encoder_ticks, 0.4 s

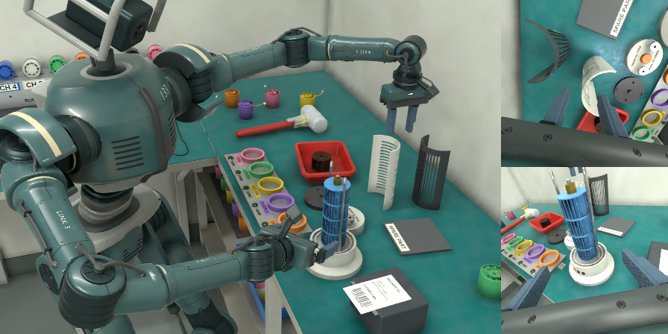R joints 77 24 -102 94 -33 17 -76, 434 125 149, 0 93 -36, 100 0 0, 110. L joints 97 73 -90 69 -91 97 -44, 453 562 221, -1 0 -100, -64 -77 0, 42. Torso joints 405. Base. Camera 867 -685 871, -50 70 -52, 82 57 -2
2921,2324,891,3117,1671,2242,1180,110,3148,2879,1028,2833,1014,3157,1551,42,405,0,0,2048

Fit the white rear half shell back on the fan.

2920,2324,892,3117,1671,2242,1179,110,3125,2885,1023,2834,1017,3129,1546,31,405,0,0,2048
